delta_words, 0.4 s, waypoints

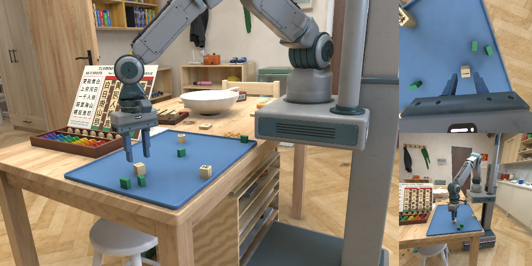R -176 273 751, -1 100 0, -80 -1 -60, 38. Base. Camera 334, -1 28 96, 100 5 0

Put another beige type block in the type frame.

R down 31 away 2 ccw 1 B500500500
